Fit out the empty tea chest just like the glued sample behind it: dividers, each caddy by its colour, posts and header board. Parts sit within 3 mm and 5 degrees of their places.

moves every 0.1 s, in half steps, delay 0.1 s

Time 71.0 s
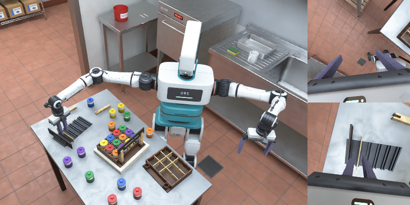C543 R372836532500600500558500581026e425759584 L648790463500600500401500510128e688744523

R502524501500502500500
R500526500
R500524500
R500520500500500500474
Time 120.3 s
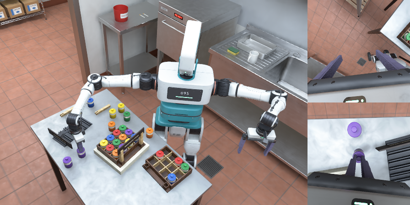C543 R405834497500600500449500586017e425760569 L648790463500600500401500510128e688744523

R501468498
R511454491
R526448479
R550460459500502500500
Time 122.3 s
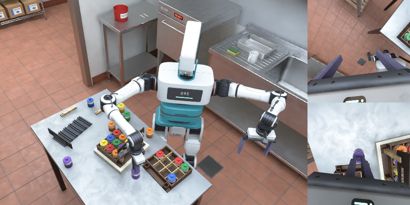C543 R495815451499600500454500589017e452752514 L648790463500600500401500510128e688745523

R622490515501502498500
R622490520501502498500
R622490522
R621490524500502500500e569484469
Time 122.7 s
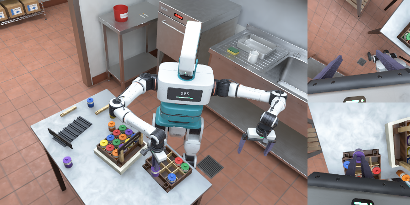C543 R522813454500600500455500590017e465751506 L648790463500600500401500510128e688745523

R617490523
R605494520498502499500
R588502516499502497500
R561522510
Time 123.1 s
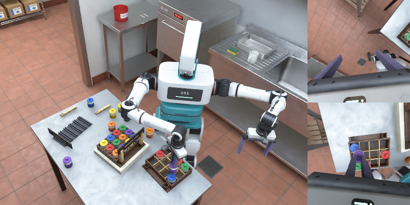C543 R546812459499600499457500590017e481748499 L648790463500600500401500510128e688744523

R537542506
R515544503
R503534499
R500520500
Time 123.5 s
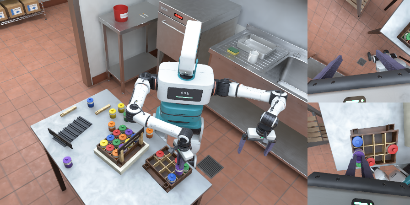C543 R553819460500600500457500590017e487752497 L648790463500600500401500510128e688744523

hold
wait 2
R500502500
R500508500501500503500
R500512500
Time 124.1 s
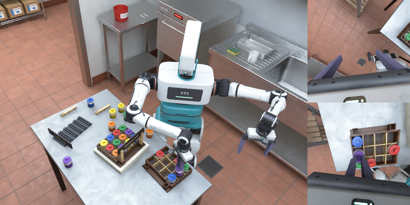C543 R553821460500600500457500590017e487753497 L648790463500600500401500510128e688744523

R500512500
R500514500
R500518500
R500518500
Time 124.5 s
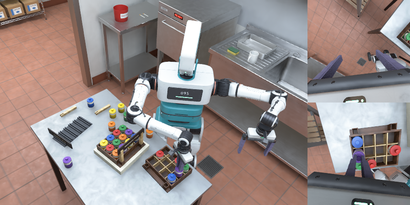C543 R553824460499600500457500590017e488754497 L648790463500600500401500510128e688744523

R500516500
hold
hold
hold
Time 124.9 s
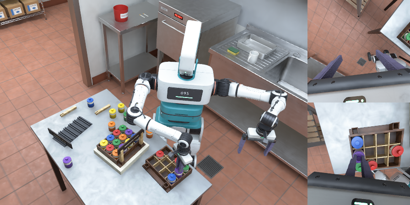C543 R553827460499600500457499590017e488756497 L648790463500600500401500510128e688744523

R500512500
R500524500
R500526500
R500520500498500499515
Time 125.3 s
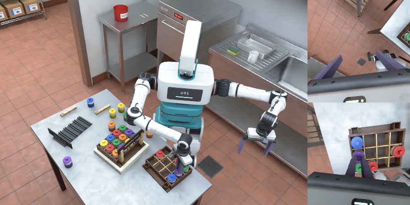C543 R553830460499600500457499590017e488757497 L648790463500600500401500510128e688744523

hold
R499502502500500500500
hold
hold
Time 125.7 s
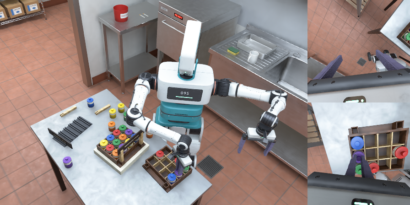C543 R553832460499600499457500590025e488758497 L648790463500600500401500510128e688744523

hold
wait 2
R501484498
R500466500500500500510
R500448500
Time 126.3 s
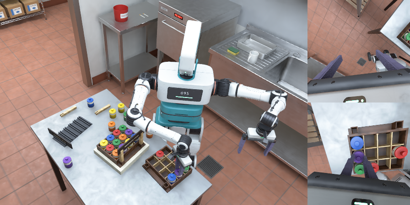C543 R553831460499600500457500590032e488758497 L648790463500600500401500510128e688744523

R494442498
R474456492
R451476486499500502500
R425492478499498504500
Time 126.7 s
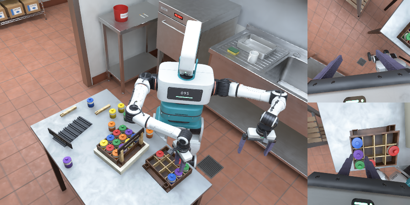C543 R551821459499600499457500590042e486753497 L648790463500600500401500510128e688744523

R405498472499498504500
R390500467498500503500
R381500465498498503500
R378502463498498506500
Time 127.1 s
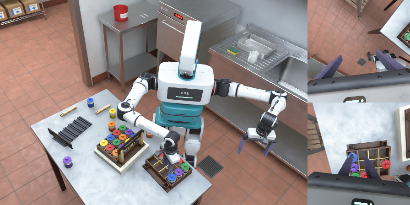C543 R531819453497600498456500590042e474752501 L648790463500600500401500510128e688744523

R378502463498498506500
R377500468498498506500
R376500472498498506500
R375500478496498507500e455492530
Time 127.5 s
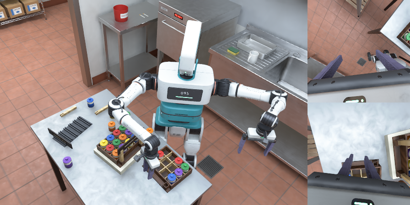C543 R504820446493600497455500589042e462753507 L648790463500600500401500510128e688744523

R373500484
R374498494497498505500
R372500503497498508500
R374500511497498508500
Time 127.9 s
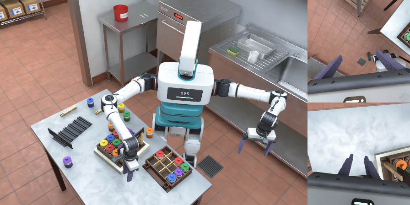C543 R477820442490599494453500588042e452752514 L648790463500600500401500510128e688745523

R376500520497498505500
R378500531497498505500
R379500536498500506500
R383500544498500506500
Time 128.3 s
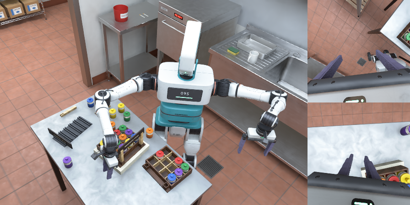C543 R449820447486599492452500588042e441753525 L648790463500600500401500510128e688745523

R386500551497498505500
R387500556497498505500
R388500559498498506500e469500568
R391500561498498506500e472502566
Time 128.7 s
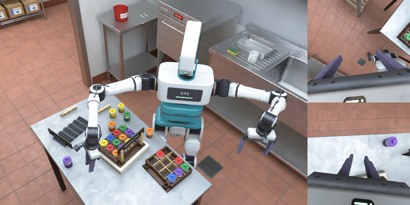C543 R424820458483598490451501587042e432755540 L648790463500600500401500510128e688745523

R391500561497498505500e477502562
R395500559497498505500
R404502553
R423514542499500504500
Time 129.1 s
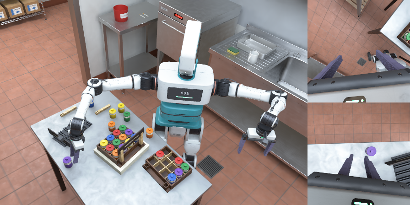C543 R400820471480597487449501586042e427755554 L648790463500600500401500510128e688744523

R445528531499500504500
R470534516
R488532507
R497518501
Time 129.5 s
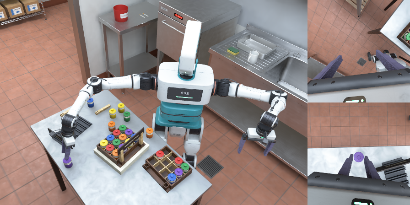C543 R388825478478597487449500586042e426757559 L648790463500600500401500510128e688744523

R500506500
hold
hold
R501514498
R501526498
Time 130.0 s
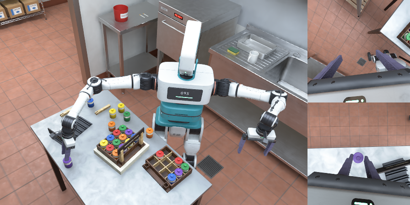C543 R387827478478597487449500586042e426758559 L648790463500600500401500510128e688744523

R500530500
R500526500500500500460
R500516500500500500460
R500506500500500500460
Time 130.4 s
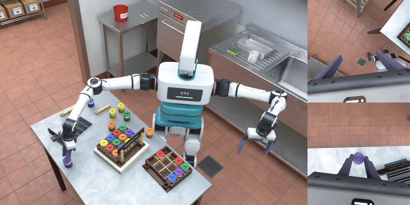C543 R387833478478597487449500586042e426759558 L648790463500600500401500510128e688744523

R500500500500500500471
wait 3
R500500500
hold
hold
R500484500
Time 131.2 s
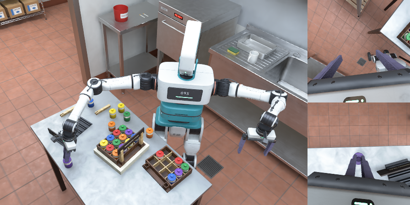C543 R387834478478597487449500586017e426759558 L648790463500600500401500510128e688744523

R503468499
R514454493
R530448484500498500500
R553460468
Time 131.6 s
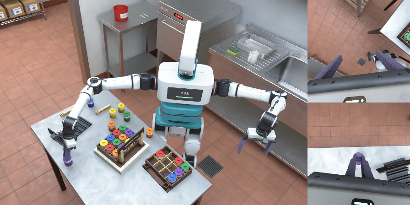C543 R389826477478597487449500586017e426758558 L648790463500600500401500510128e688744523

R576478455500498500500
R595486446500496500500
R604488440500496500500
R609490439501496498500e520482441
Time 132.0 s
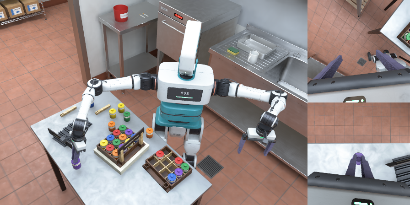C543 R407821467478596486447500585017e427756553 L648790463500600500401500510128e688744523

R609490439501496498500e524484439
R610488444500496500500e527488439
R613490451500496500500
R616488460498496499500
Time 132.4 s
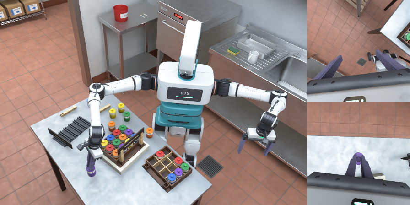C543 R431819454478597486444499583017e432754539 L648790463500600500401500510128e688744523

R618488471498496499500
R620486482500494500500
R623486494501494498500
R622488505501496498500
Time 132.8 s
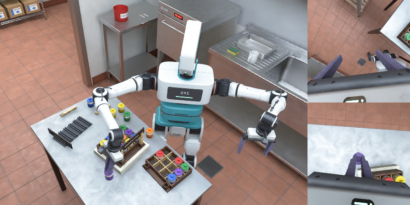C543 R457816449478596485441500581017e439752528 L648790463500600500401500510128e688744523

R621488517500496500500e530486467
R621488528500496500500e530482470
R617488538501496498500e533482469
R614490546501496498500
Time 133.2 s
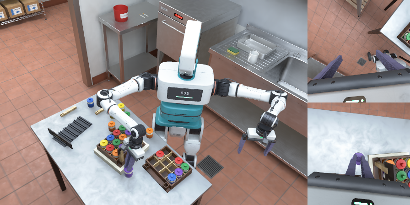C543 R483814453479596484439500579017e446749520 L648790463500600500401500510128e688744523

R613490550501496498500
R611488551500496500500
R610490548501496498500
R596494543501496498500
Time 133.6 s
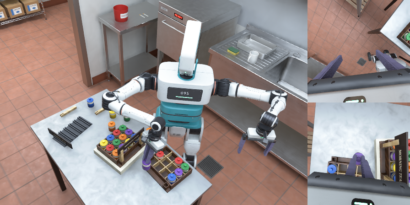C543 R508811464479596483437500578017e455746513 L648790463500600500401500510128e688744523

R580502535
R555522525500498500500
R533542515
R514544507
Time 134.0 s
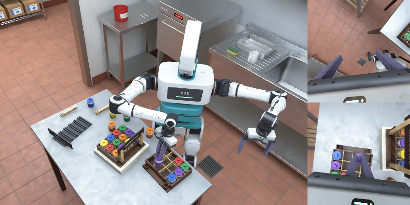C543 R523814470479596483436500576017e465746506 L648790463500600500401500510128e688744523

R503534502
R500520500
hold
hold
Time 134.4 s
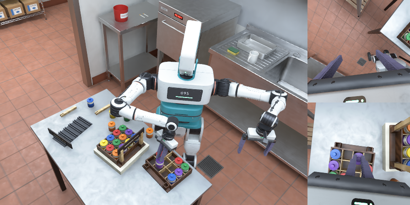C543 R524820471480596483436500576017e467749505 L648790463500600500401500510128e688744523

hold
R498502499501498498500
R498506499
R498510499
R500512500
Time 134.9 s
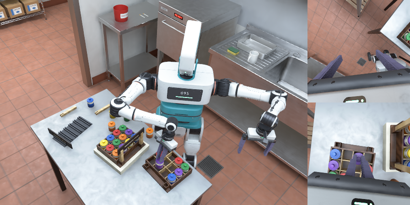C543 R524821471481597483435500576017e466750505 L648790463500600500401500510128e688744523

R500516500
R500518500
R500516500
R500514500
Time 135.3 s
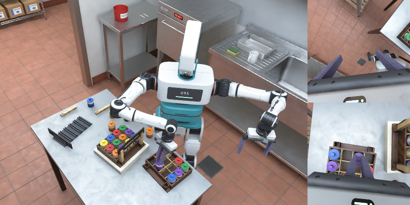C543 R524825471480597483435500576017e466752505 L648790463500600500401500510128e688744523

R500510500
hold
hold
hold
R500512500
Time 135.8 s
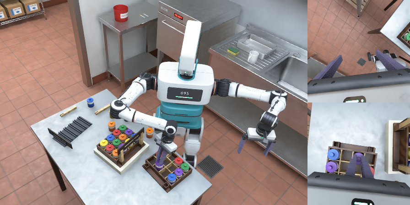C543 R524827471480597483435500576017e466753504 L648790463500600500401500510128e688744523

R500522500
R500524500
R500518500498500499515
R500510500
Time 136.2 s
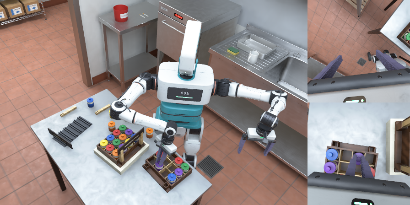C543 R524830471480597483435500576017e466755504 L648790463500600500401500510128e688744523

hold
hold
hold
hold
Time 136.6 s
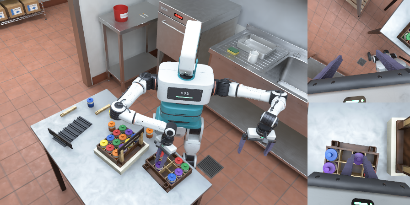C543 R524831471481597483435501576032e466755504 L648790463500600500401500510128e688744523

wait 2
R500488500
R500472500
R500452500
R500434500501500498500e498458506
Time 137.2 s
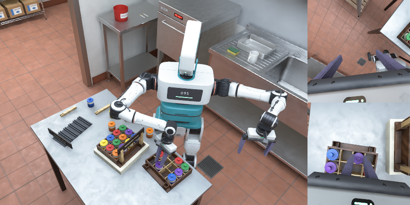C543 R524827471481597483435501576032e466754505 L648790463500600500401500510128e688744523

R502414501505500496500e493452510
R503402502508500491500
R504400505515500486500
R504406505517500482500
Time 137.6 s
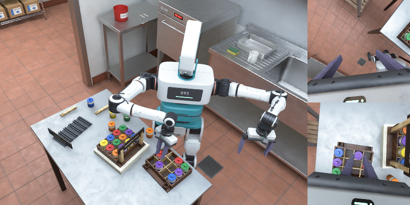C543 R525808471486598487435501576032e464745507 L648790463500600500401500510128e688744523

R505418503517500482500
R505434503513500485500
R505454503509500490500
R503470502506500494500
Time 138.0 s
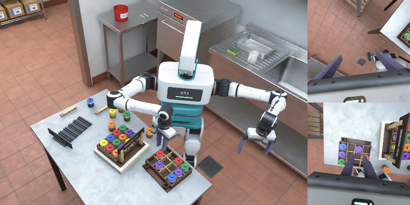C543 R526791472499600498435501576032e462740509 L648790463500600500401500510128e688744523

R502486501
hold
hold
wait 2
B500500496
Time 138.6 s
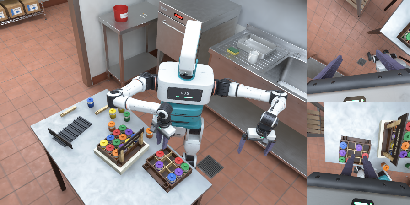C543 R526789472500600500435500576032e463739509 L648790463500600500401500510128e688744523

B500500484
B500500467
R496500499 L497500498 B500500452
B500500441
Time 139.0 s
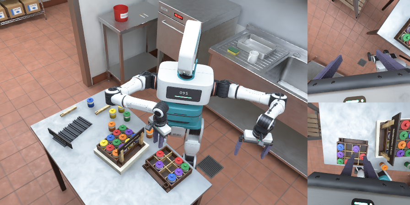C543 R519789475500600500440500580032e459739514 L640790458500600500401500517128e685744517

L497500501 B500500434
B500500433
B500500436
B500500444
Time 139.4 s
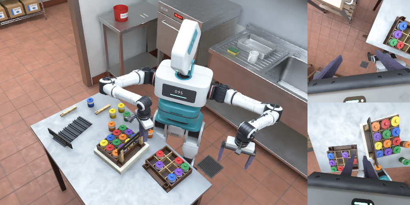C543 R499789486500600500457500590032e449739535 L614790445500600500407500536128e671744495

B500500456
B500500472
R503500499 L503500499 B500500488
hold
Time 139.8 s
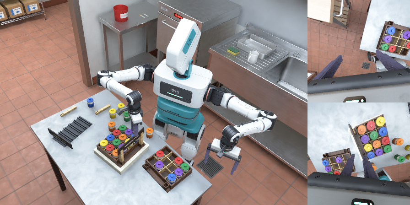C543 R488789494500600499468501595032e444739552 L598790440500600500412500547128e658744481

L503500499
hold
R500500500
hold
hold
